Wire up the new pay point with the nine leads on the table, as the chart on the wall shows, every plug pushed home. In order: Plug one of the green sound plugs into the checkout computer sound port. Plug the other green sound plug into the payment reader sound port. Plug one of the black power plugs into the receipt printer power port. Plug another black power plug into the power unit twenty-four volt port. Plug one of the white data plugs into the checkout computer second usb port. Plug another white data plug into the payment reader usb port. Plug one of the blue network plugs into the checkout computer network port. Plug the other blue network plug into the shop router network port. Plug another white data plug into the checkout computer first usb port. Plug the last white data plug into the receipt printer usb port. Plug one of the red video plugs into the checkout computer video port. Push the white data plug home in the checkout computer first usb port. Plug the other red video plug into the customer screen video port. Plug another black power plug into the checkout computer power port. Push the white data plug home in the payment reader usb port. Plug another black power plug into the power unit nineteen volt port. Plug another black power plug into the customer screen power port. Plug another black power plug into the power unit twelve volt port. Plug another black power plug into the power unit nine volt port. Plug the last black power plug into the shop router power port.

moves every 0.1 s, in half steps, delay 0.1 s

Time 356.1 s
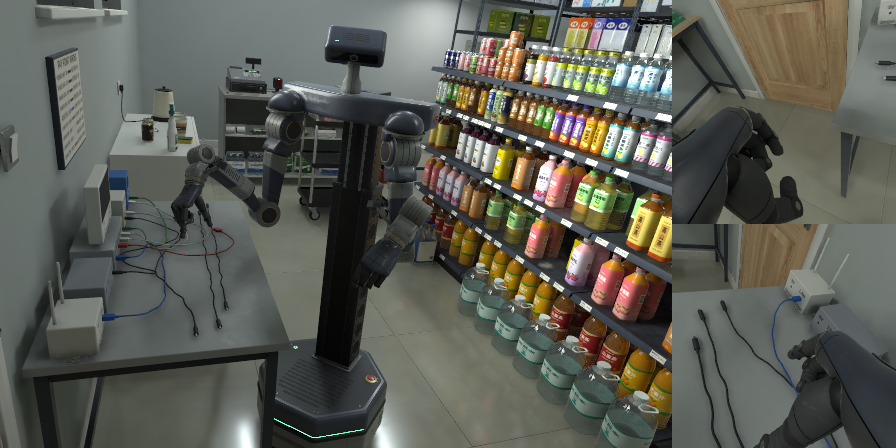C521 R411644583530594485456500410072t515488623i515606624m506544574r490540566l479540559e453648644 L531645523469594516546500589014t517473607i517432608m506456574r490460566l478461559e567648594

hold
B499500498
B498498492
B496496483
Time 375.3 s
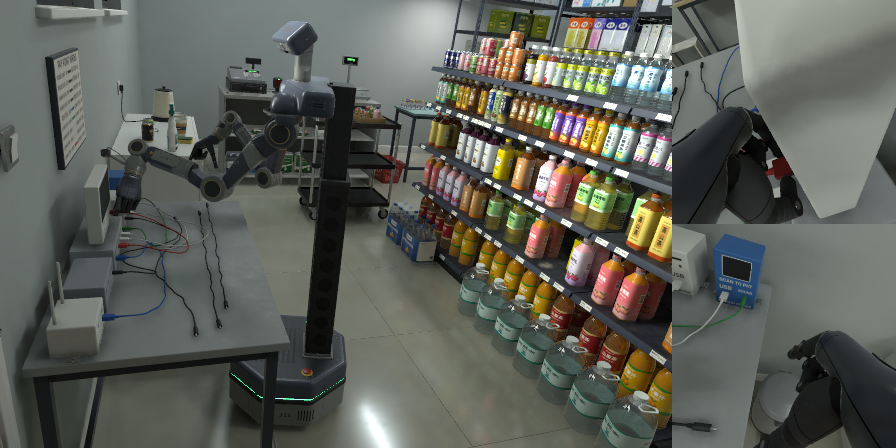C521 R370644755502594466400500494072t515488623i515606624m506544574r490540566l479540559e444648748 L333655623467593486463501593016t517475607i517432609m506455564r490458557l478459552e414629641

Lm500500506r500501506l501502505
Lm500500506l500500503
L504502501502502501500m500500505r500500504l500500503
L510510500504508501500m500501504r500500502l500500502
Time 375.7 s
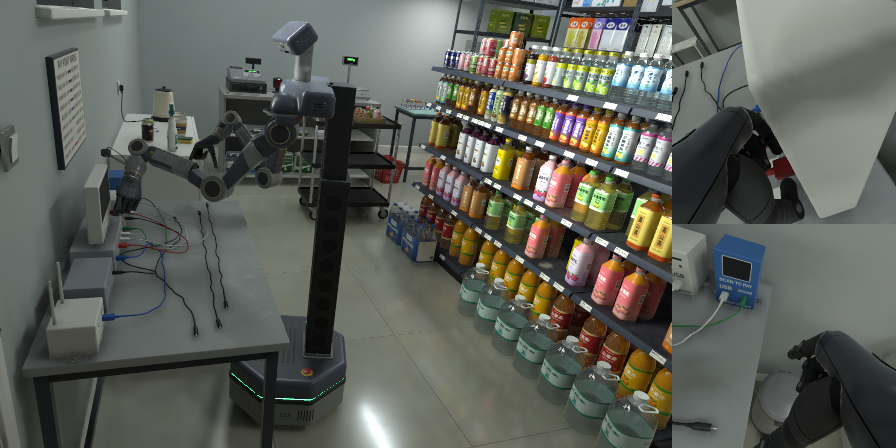C521 R370644755502594466400500494072t515488623i515606624m506544574r490540566l479540559e444648748 L333656623466593487464500593016t517475606i517431608m506456572r490459563l478460557e414629641

L514516498504514501500r500500502
L511510498m500500501
Ll501500501
Lr500501501
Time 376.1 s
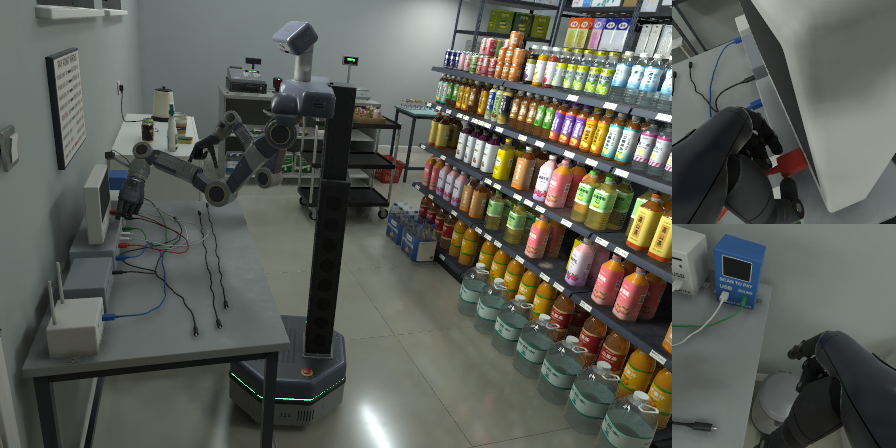C521 R370644755502594466400500494072t515488623i515606624m506544574r490540566l479540559e444648748 L335658623465593491470498595016t517475606i517431608m506457574r490459565l478460558e418632640

L501500498t500495500i500505500r500501501l501501501
hold
Li500505500
Lt500502500i501505500
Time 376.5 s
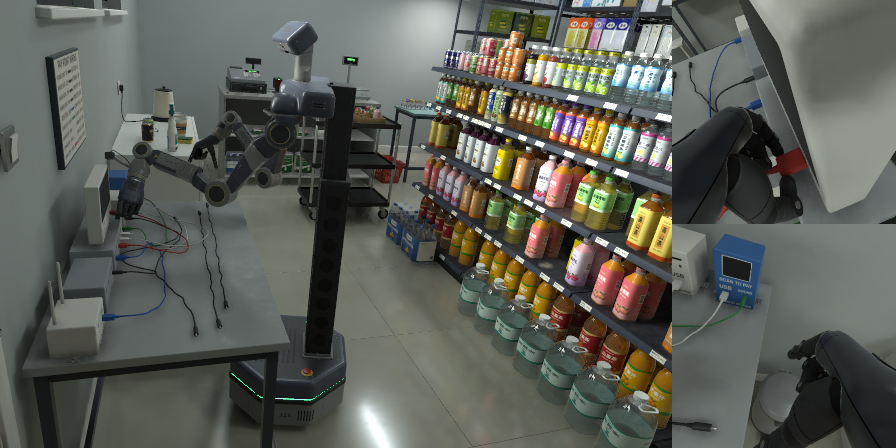C521 R370644755502594466400500494072t515488623i515606624m506544574r490540566l479540559e444648748 L334658623466593491470498595011t517472607i517436608m506456574r490460566l479461559e418632640

Li501505500
Li501505500
Li500505500
Li500505500
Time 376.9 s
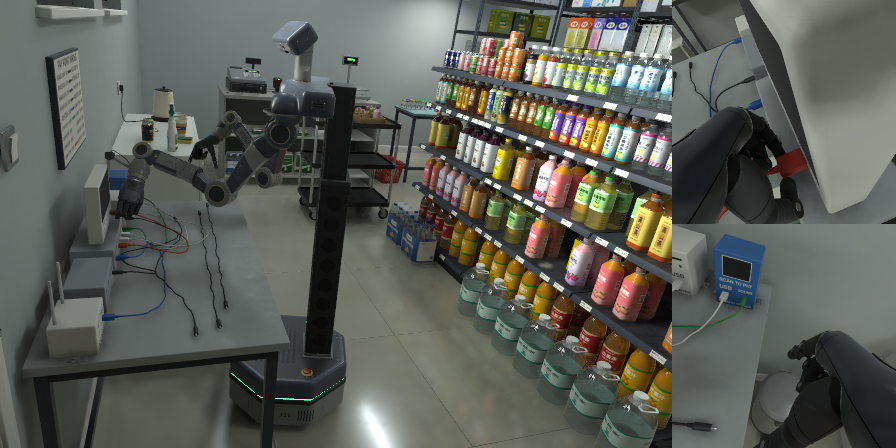C521 R370644755502594466400500494072t515488623i515606624m506544574r490540566l479540559e444648748 L335658623466593491469498595010t517474606i518441608m506456574r490460566l479461559e418632640

Lt501495498i501505497
Lt501487495i502510493m500500497r500500497l500500498
Lt502480491i504516488l501500497
Lt502480491i504519488m500500497r500500497
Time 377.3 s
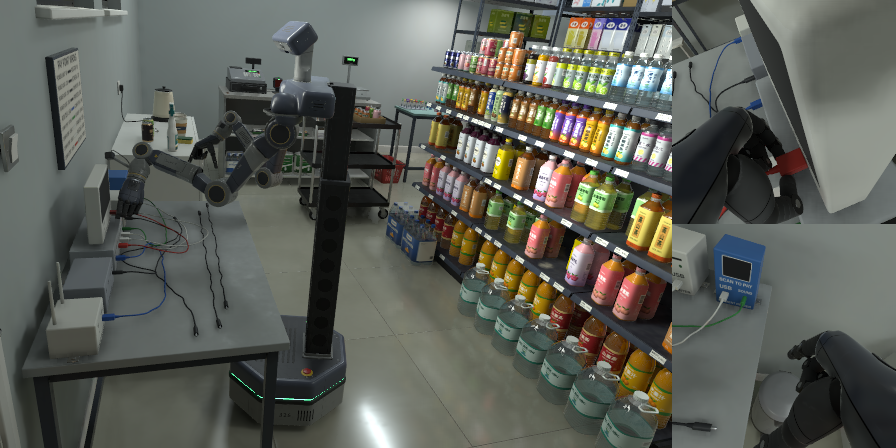C521 R370644755502594466400500494072t515488623i515606624m506544574r490540566l479540559e444648748 L335658623466593491470498595006t518470606i518442608m506456572r490460564l479461558e418632640

Lt502480491m500500497r500500497l501499497
Lt502481490m500500497
Lt502480490i504516488m500500497r500500497l500500498
Li504516488m500500497r500499497l500500498
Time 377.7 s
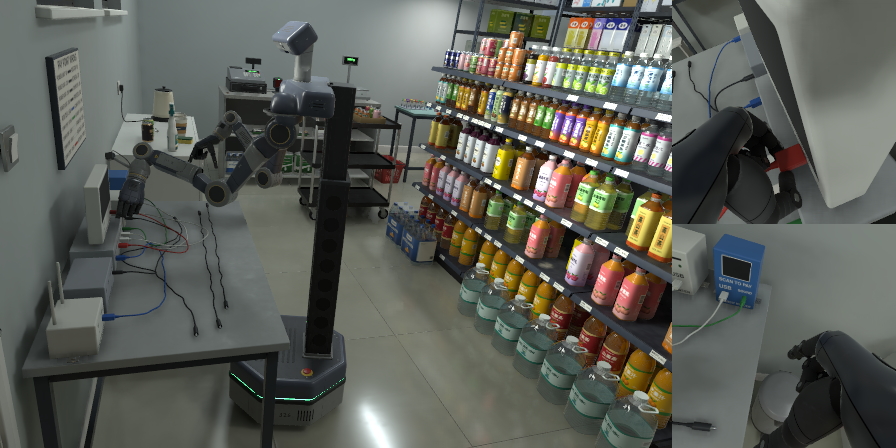C521 R370644756502594466400500494072t515488623i515606624m506544574r490540566l479540559e444648749 L335659624466594491470498595000t519466605i519449607m506453569r490460561l479460555e418633640

Lt501480490i504516488m500500497l500500498
hold
Lt502480489i503514488m500501499r500499498l500499498
Lt502480489m500501499
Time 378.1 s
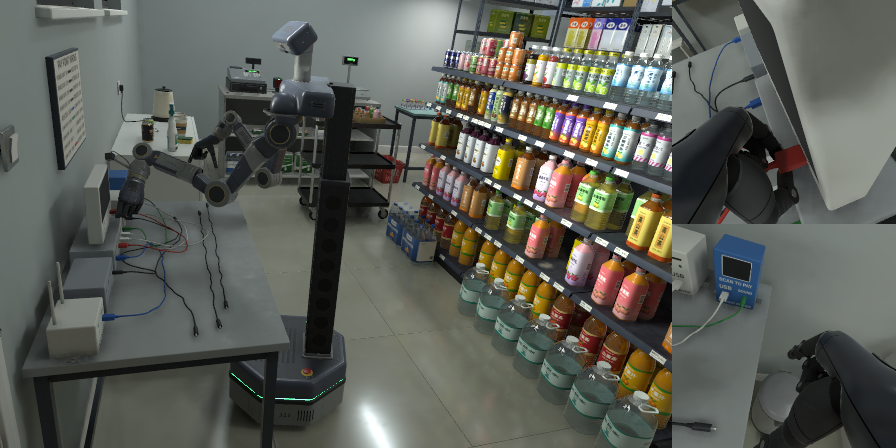C521 R370644755502594466400500494072t515488623i515606624m506544574r490540566l479540559e444648748 L335659623466594491470498595000t518463605i520453606m506453565r490459558l479460553e418633640

L501492498t503476484i505518483
L502492501t504475483i505520481m500501499r500499499l500499499
L500492503t504475482
L496492502r499499499
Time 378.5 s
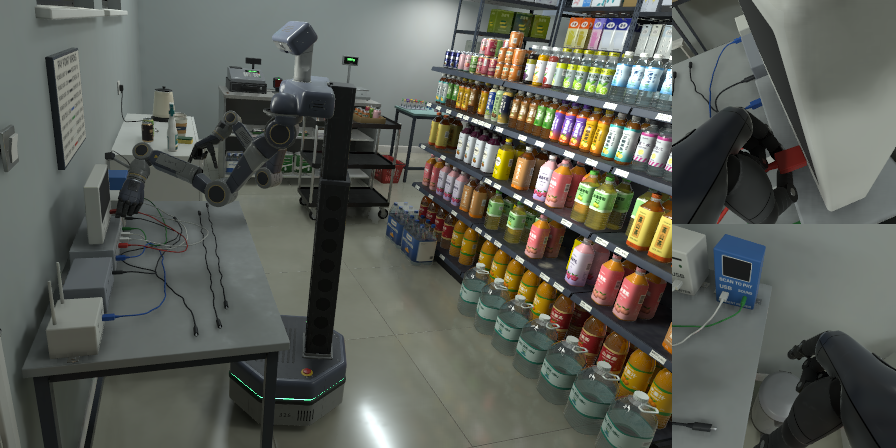C521 R370644755502594466400500494072t515488623i515606624m506544574r490540566l479540559e444648748 L334658623466594491469499595000t518462606i520453607m507453565r490458556l478459551e418632640

L492492501t504475482i505521480r499499499
L489492502
L487492501m500502499
L483494500t504475481
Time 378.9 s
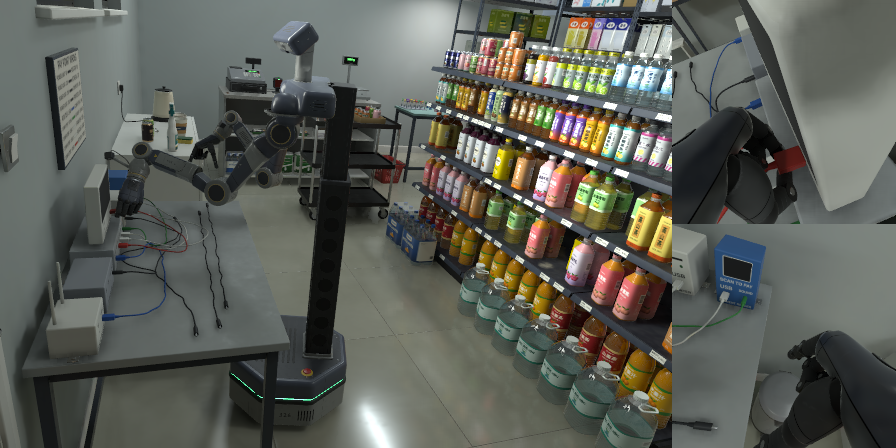C521 R371644755502594466400499494072t515488623i515606624m506544574r490540566l479540559e444648748 L334658623466594490469498595000t517462606i520453608m506452564r490457556l478458551e417632640

L483494500
hold
hold
L494494501m500502500
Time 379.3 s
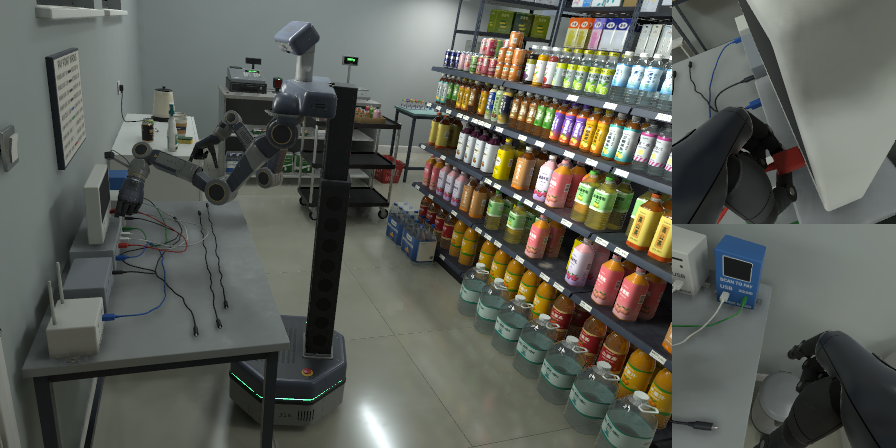C521 R371644755501594466400499494072t515488623i515606624m506544574r490540566l479540559e444648748 L334658623465593490469498595000t517461606i520453608m506453563r490457556l478458551e417632640

L503496502
L508496503
L508494503
L508494503
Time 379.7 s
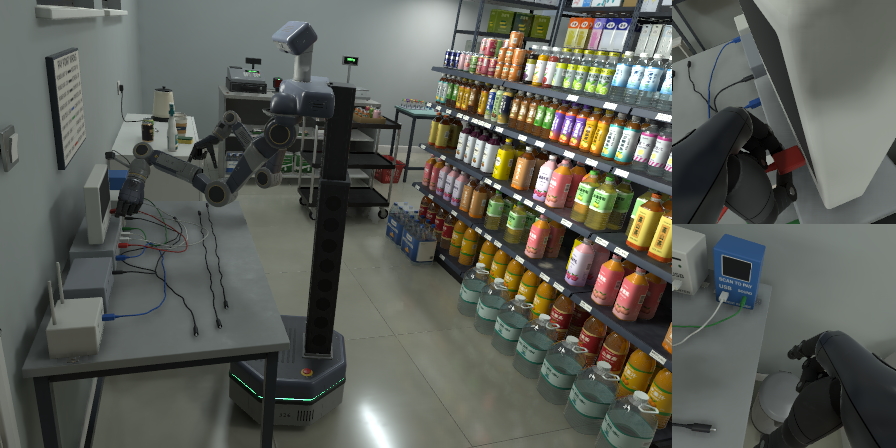C521 R370644755502594466400500494072t515488623i515606624m506544574r490540566l479540559e444648748 L334658624465593491470498595000t517461606i520453608m506453563r490457556l478458551e418633640

hold
hold
hold
L500494500
L496494499
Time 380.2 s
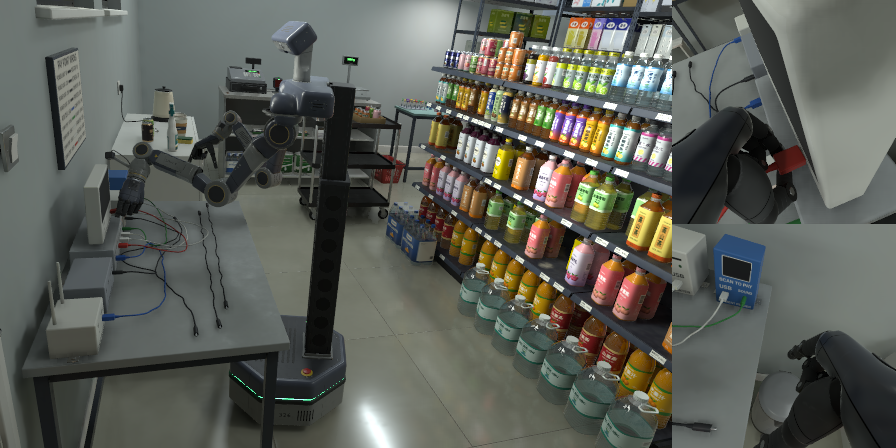C521 R370644755502594466400500494072t515488623i515606624m506544574r490540566l479540559e444648748 L334658624466593491470498595000t517461606i520453608m506454563r490457556l478458551e417632640

L494494498t503482488i503512487m500502502r500501502l500501501
Lt501498498i500494497m500501504r500502506l501502506
Lt500512500i498481500m500502507r500502509l501502505
Lt500514500i497480501m500502511l501501507
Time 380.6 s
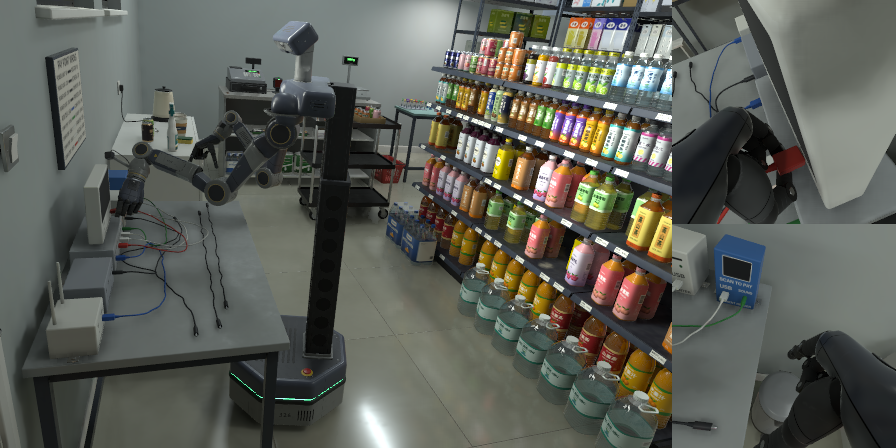C521 R370644755502594466400500494072t515488623i515606624m506544574r490540566l479540559e444648748 L334658624466594491469498595000t517462606i520449606m506454563r490459559l478460554e417632640

Lt500515500i497483501m500502511r500500506
Lt501509499i498493500m500501508l500500502
Li500499500m500500505l500500501
L504498501t500499500
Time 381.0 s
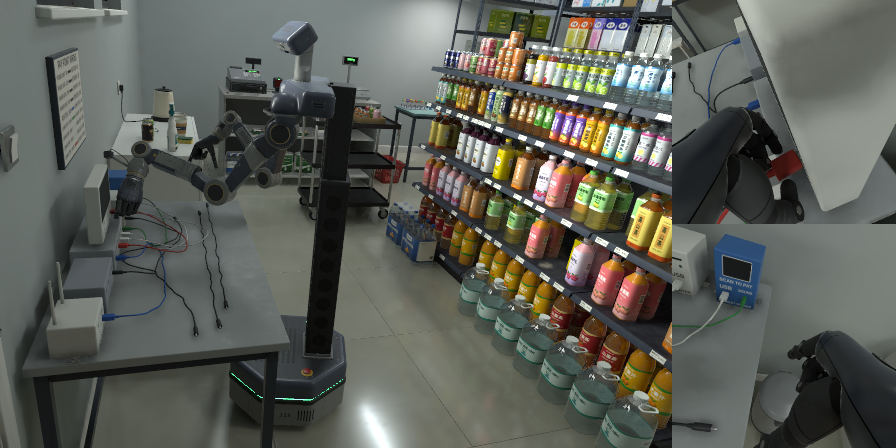C521 R370644755502594466400500494072t515488623i515606624m506544574r490540566l479540559e444648748 L333657623465593490469498595020t517478606i517430608m506457575r490459566l478461559e417631640

L507488500t500496500
L512476501i500501500m500500501r500500499
L519468504m500500499
L524466505m500501498
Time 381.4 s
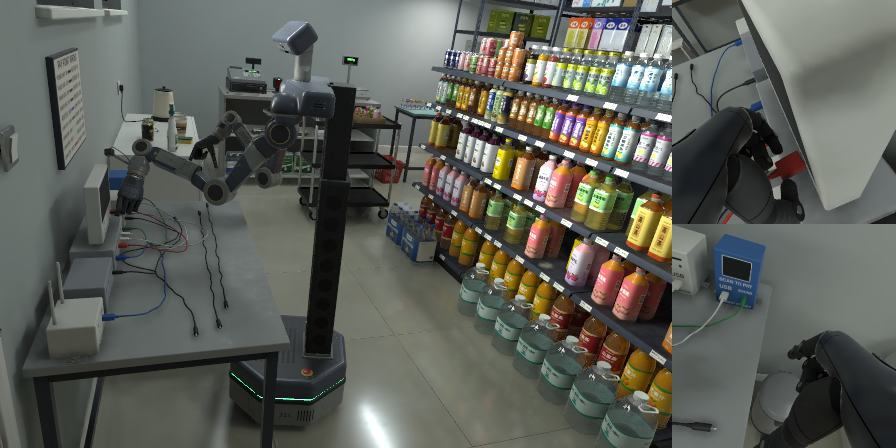C521 R370644755502594466400500494072t515488623i515606624m506544574r490540566l479540559e444648748 L335654624465593491469498595016t517475606i517431608m506457578r490459566l478461559e417632640

L516478504
Lm500500498
hold
hold
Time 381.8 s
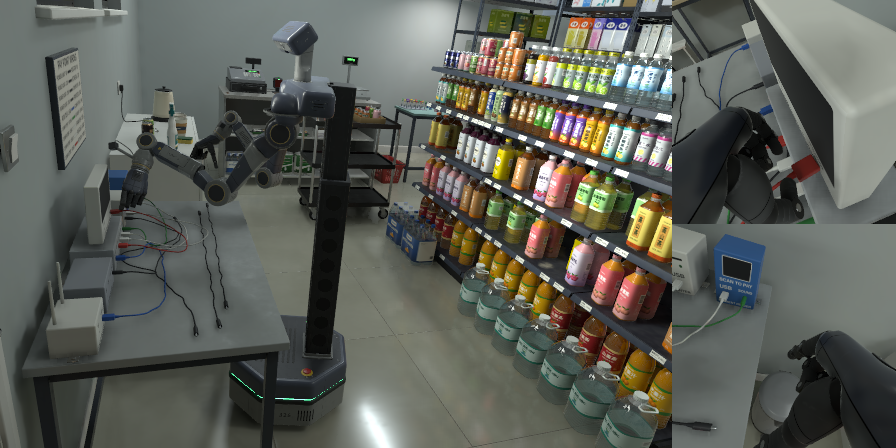C521 R370644755502594466400500494072t515488623i515606624m506544574r490540566l479540559e444648748 L337650625466593491469498595015t517475606i517431608m506457575r490459566l478461559e417632640

hold
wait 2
L503496500
hold
hold
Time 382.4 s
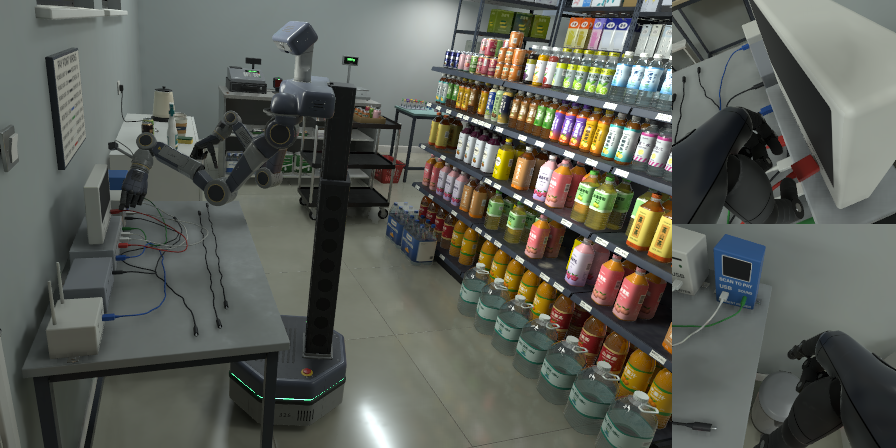C521 R370644755502594466400500494072t515488623i515606624m506544574r490540566l479540559e444648748 L337650625466593491469498595015t517475606i517431608m506457575r490459566l478461559e417632640

hold
L490516490t500501500i500499500
L480534483
L487536488
L498530496t500501500
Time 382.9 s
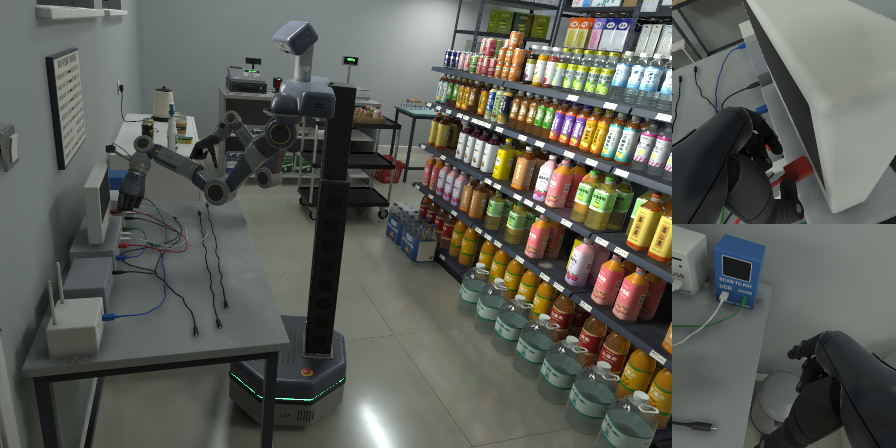C521 R370644755502594466400500494072t515488623i515606624m506544574r490540566l479540559e444648748 L334654623466593491469498595016t517475606i517431608m506457575r490459566l478461559e417632640

L503520500
Lt500502502
Lt500497502i500505500
Lt500500501
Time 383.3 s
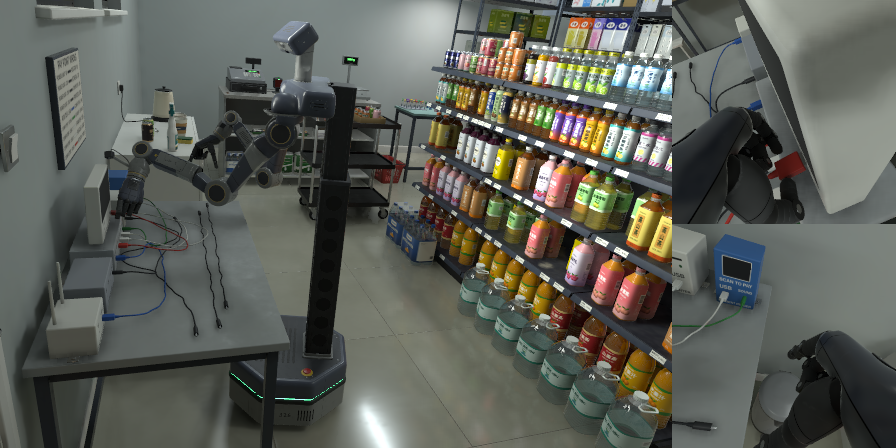C521 R370644755502594466400500494072t515488623i515606624m506544574r490540566l479540559e444648748 L334658623466593491469498595017t517476606i517430608m506457575r490459566l478461559e417632640

Lt500501500i501505500
Li501505500
Li501505500
L501500498i500505500
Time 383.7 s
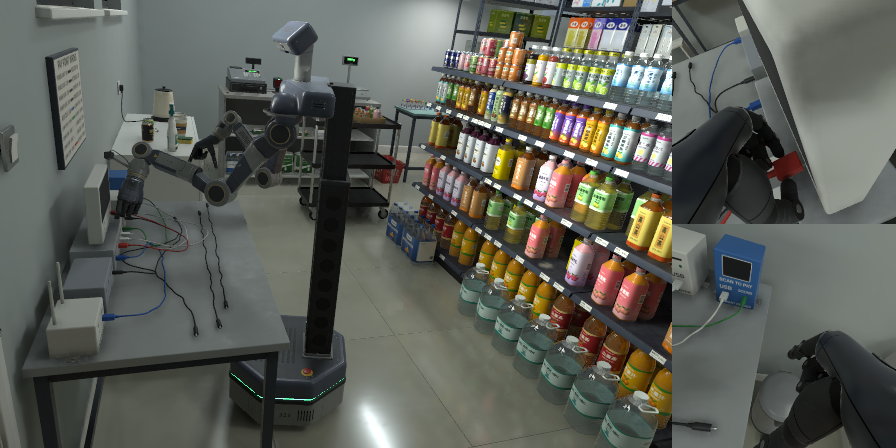C521 R370644755502594466400500494072t515488623i515606624m506544574r490540566l479540559e444648748 L334658623466593491469498595014t517476607i518437608m506457575r490459566l478461559e417632640

Li500505500
Li500505500
Li501505500
Lt500498500i500502499m500500499
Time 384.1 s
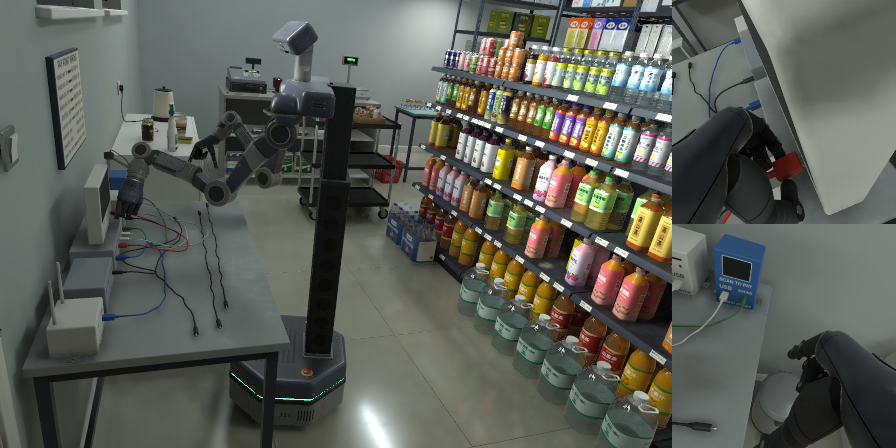C521 R370644755502594466400500494072t515488623i515606624m506544574r490540566l479540559e444648748 L334658622466593491469498595011t517476607i518442609m506457575r490459566l478461559e417632640

Lt501490497i502508495m500500498r500500498l501500499
Lt501483493i503514490m500500497r500500497l501500497
Lt502481491i504517487m500500497
Lm500500497r500500497l501500497
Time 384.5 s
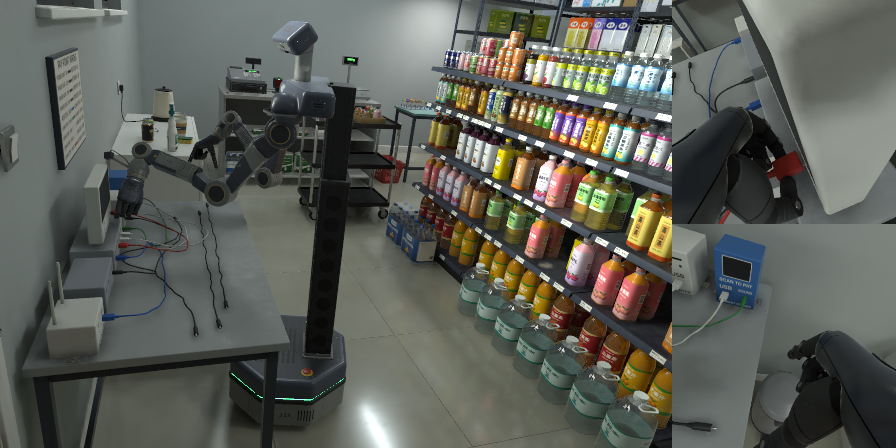C521 R370644755502594466400500494072t515488623i515606624m506544574r490540566l479540559e444648748 L334658623466593491469498595006t517471606i519443608m506457572r490459564l479461558e417632640

Li504518487m500500497r500500497
Lt501485492i504518488m500500497l501500498
Lm500500497r500500497l500500498
hold
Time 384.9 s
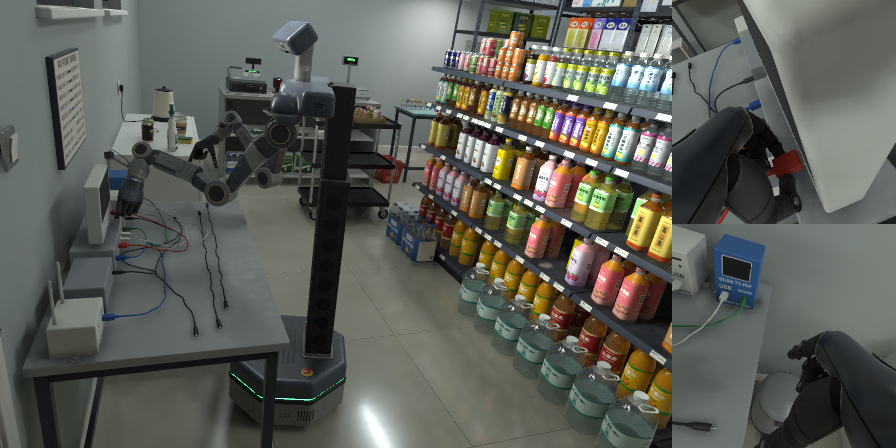C521 R370644755502594466400500494072t515488623i515606624m506544574r490540566l479540559e444648748 L334658623466593491470498595005t517470607i518442608m506457568r490460561l479461555e417632640

Lm500500497r500499497l500500498
L500500497t502482488i505523483m500500497l500499498
L498498496t503481487i506524482m500500497r500499498
L495498494m500499498r500499498l500499499
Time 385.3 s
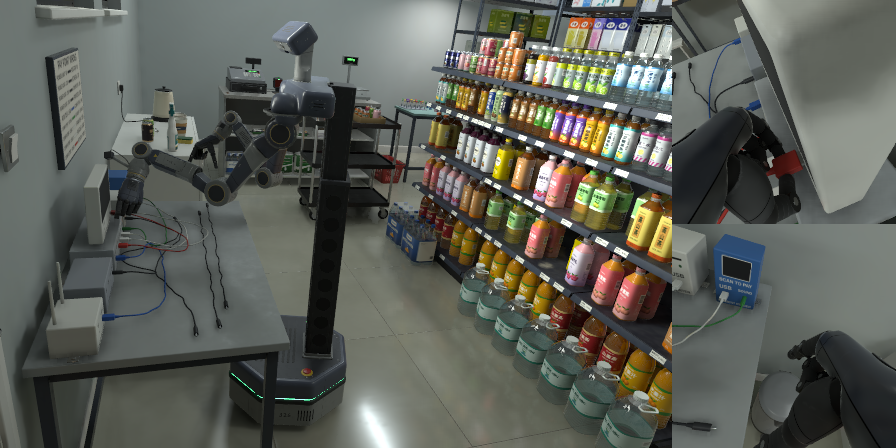C521 R370644755502594466400500494072t515488623i515606624m506544574r490540566l479540559e444648748 L334658623466593490469498595005t517469607i518442608m506457565r490459558l479460552e417632640

L492498494t503481488i505523483l500499499
L490496493m500499499r500499499
L487496493
L486496492
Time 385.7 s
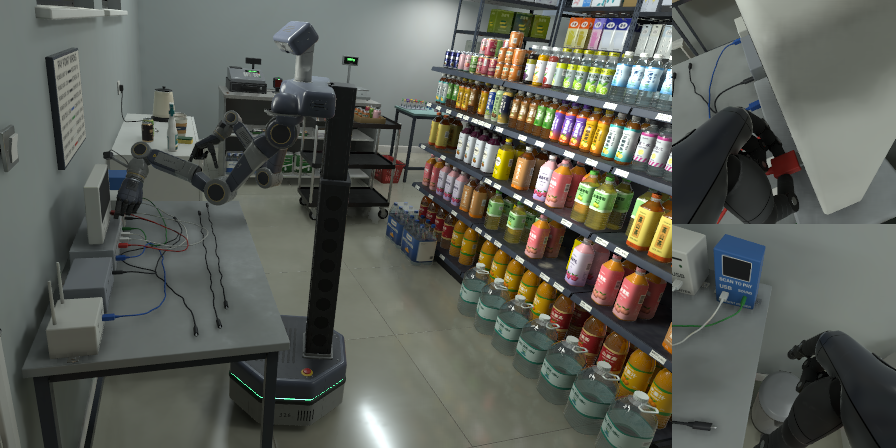C521 R370644756502594466400499494072t515488623i515606624m506544574r490540566l479540559e444648748 L333658622466594490469499595005t515469607i518441608m506456563r490458556l478459551e416631640

L485498494
L483496493
L481496492t506481487r499499499l500499500
L480496490
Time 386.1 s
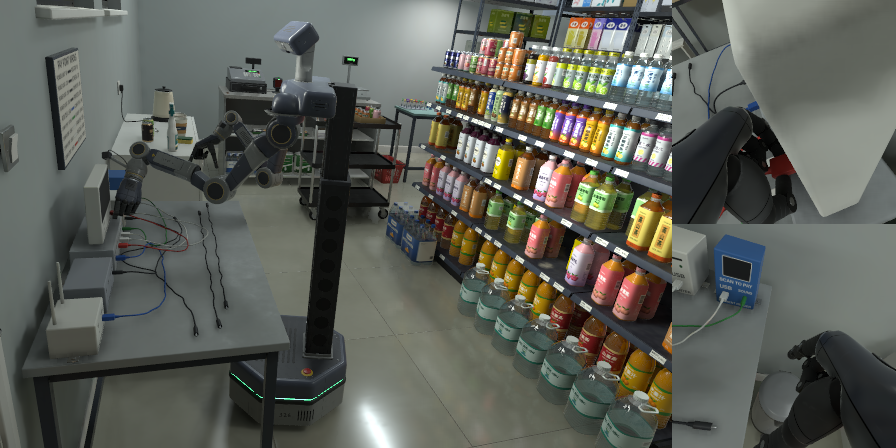C521 R371644756501594466400499494072t515488623i515606624m506544574r490540566l479540559e444648749 L333658622466594490469499595005t513468606i518441608m506455563r490458556l478459551e415630640

L481496492
hold
hold
L495498494
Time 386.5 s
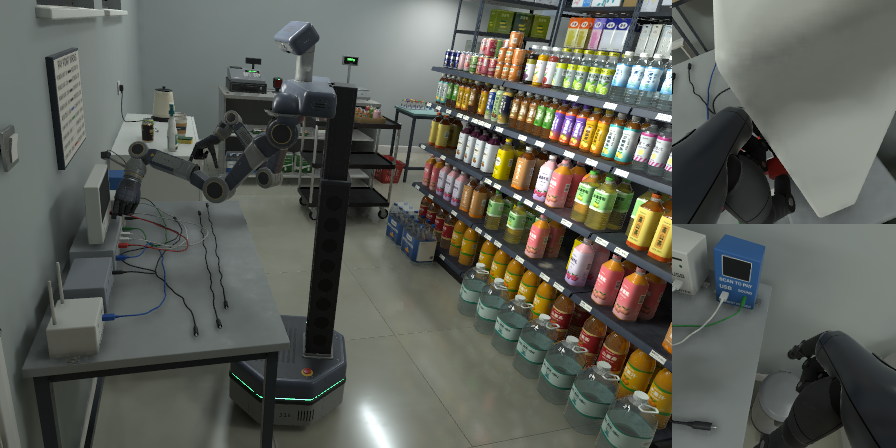C521 R371644756501594466400499494072t515488623i515606624m506544574r490540566l479540559e444648749 L332658622466594490469499595004t512468606i518441608m506455563r489457556l478458551e415630640

L504498498
L507498497
L506500499
hold
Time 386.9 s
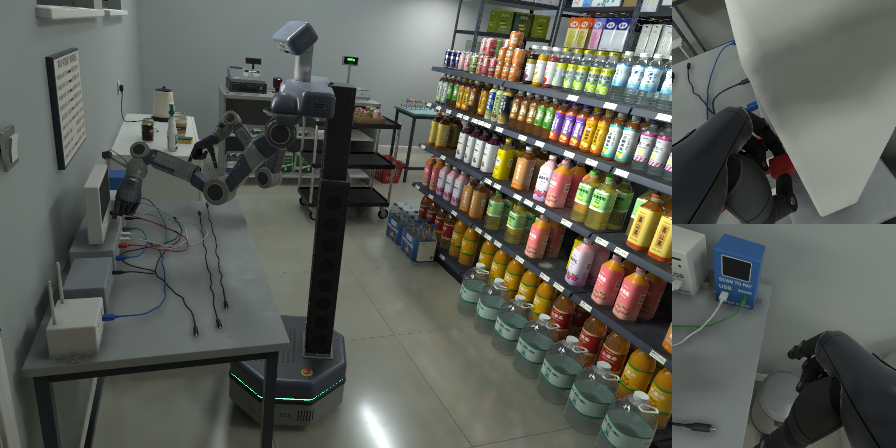C521 R370644755502594466400500494072t515488623i515606624m506544574r490540566l479540559e444648748 L333658622465593490469498595005t515468607i519441608m506455563r489457556l478458551e416631640

L504498498
hold
hold
L498498496
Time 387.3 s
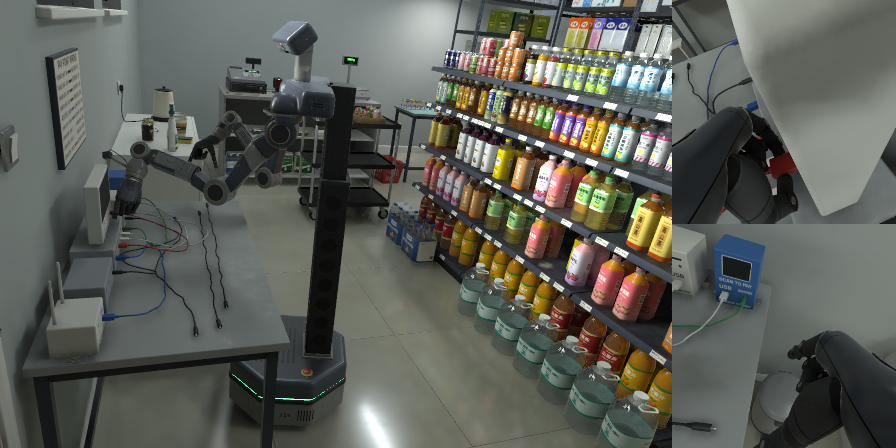C521 R370644755502594466400500494072t515488623i515606624m506544574r490540566l479540559e444648748 L333658622466593491470498595005t515468607i519441608m506455563r489457556l478458551e416631640

L492498494t503484491i504519487
L492498494t501494497i501508496
Lt501501500i501500500
Lt502503500i501499500
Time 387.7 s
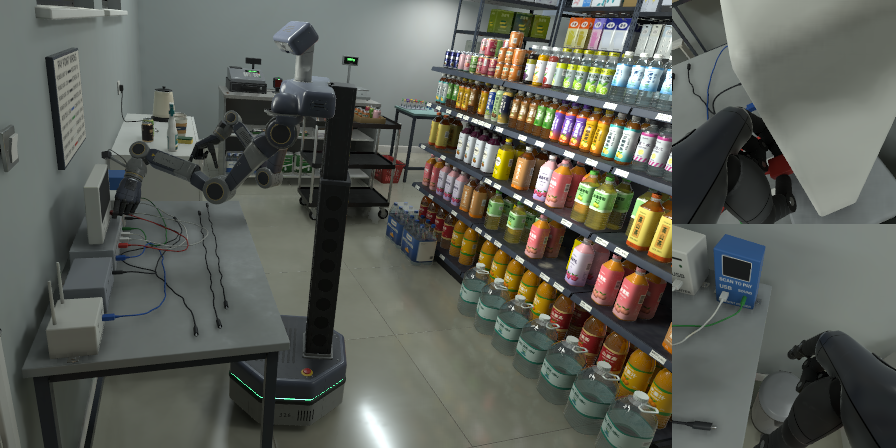C521 R371644756502594466400499494072t515488623i515606624m506544574r490540566l479540559e444648748 L332657622466593490469499595006t513469607i518439609m506455563r489457556l478458551e416631640

Lt502504501i500498500
Lt501505501i499497500
Lt501507500i498491499m500501505r500502504l501502503
Lt502507500i499493499m500502507r500501504l500501503
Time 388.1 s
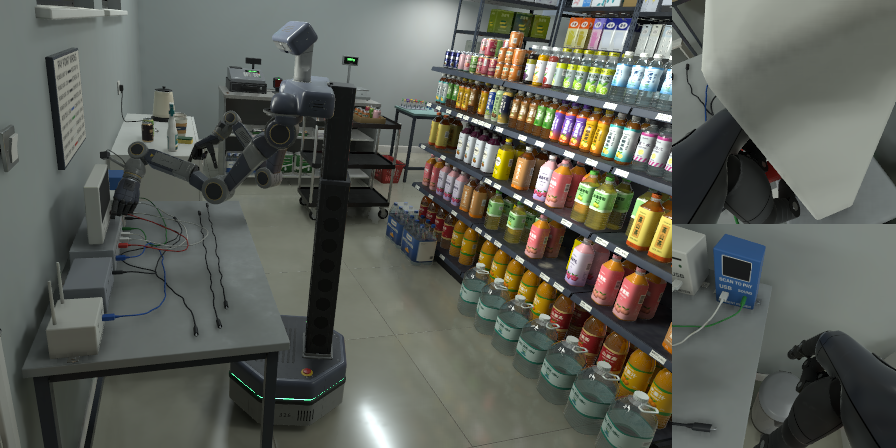C521 R370644755502594466400500494072t515488623i515606624m506544574r490540566l479540559e444648748 L331658621466593490469498595014t515475608i518435609m506456564r489458556l478458552e415630640

Lt502502498i499496499m500501508r501502507l500501504
Lt502497499m500500506
L503498500m500499505r500500504l501502504
L507488500r500500502
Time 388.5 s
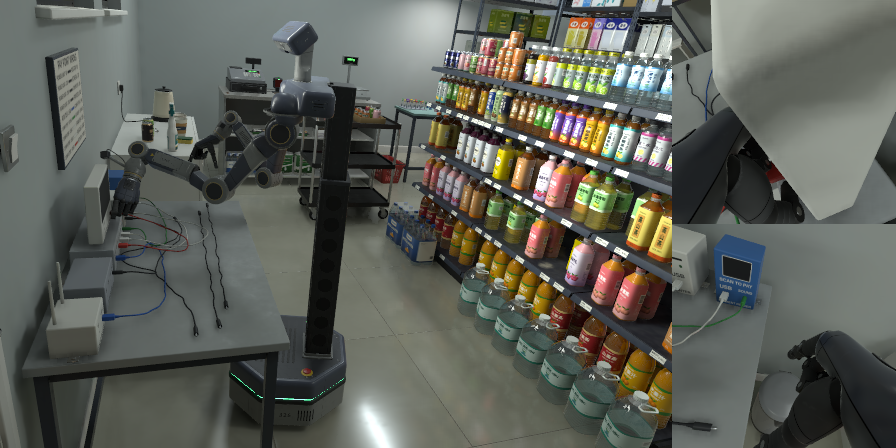C521 R370644755502594466400500494072t515488623i515606624m506544574r490540566l479540559e444648748 L331657622466593491469498595016t517476607i517431608m506457572r490460563l478460556e415630640

L513474502m500499504r500500502l501501503
L521466505m500500501r500500502
L527466507
L518478506r500500501l500500501
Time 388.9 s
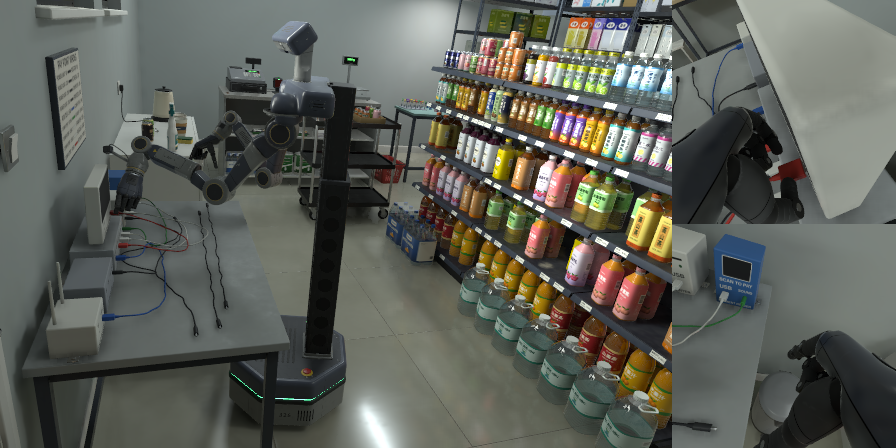C521 R370644755502594466400500494072t515488623i515606624m506544574r490540566l479540559e444648748 L335651623465593491469498595015t517474607i517431608m506456575r490459566l479461559e416631640

hold
L503500500
hold
L503502500t500502500i500499500
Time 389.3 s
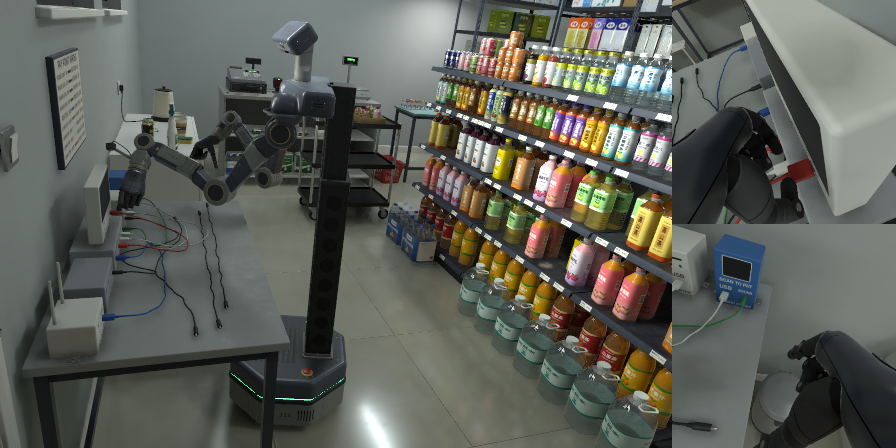C521 R370644755502594466400500494072t515488623i515606624m506544574r490540566l479540559e444648748 L336650623466593491469498595015t517474607i517431608m506457575r490459566l479461560e417632640

L504516501
L506532502
L504534501
L503526500
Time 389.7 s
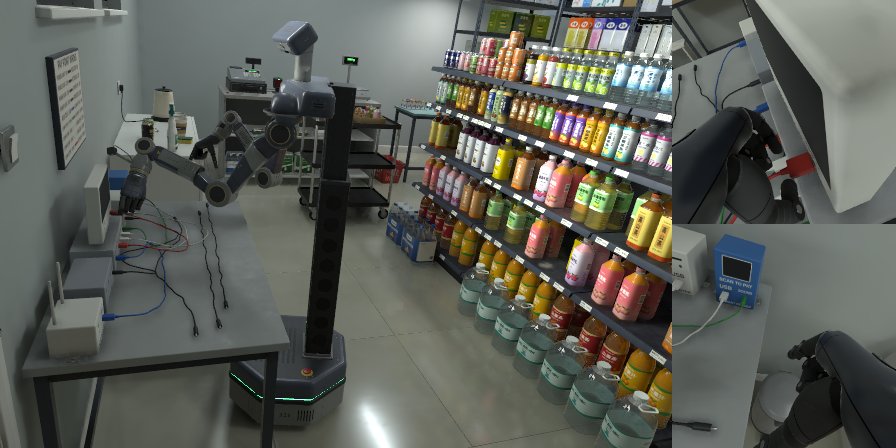C521 R370644755502594466400500494072t515488623i515606624m506544574r490540566l479540559e444648748 L336656623466593491469498595018t517476607i517430608m506457575r490460566l479461560e419633640

L503514500
hold
hold
Lt500496500i500504500
Lt500495500i500505500
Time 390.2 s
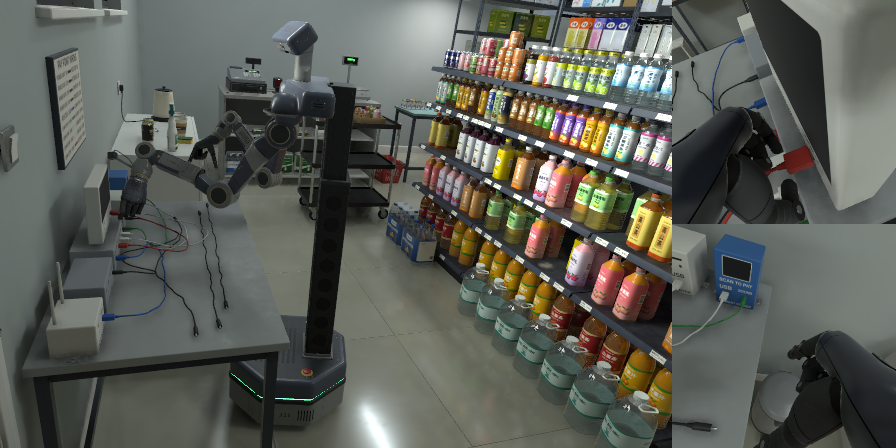C521 R370644755502594466400500494072t515488623i515606624m506544574r490540566l479540559e444648748 L337658623466593491469498595018t517476607i517430608m506457575r490460566l479461560e419634640

Li500505500
Li501505500
Lt500498500i501505500
Li501505500
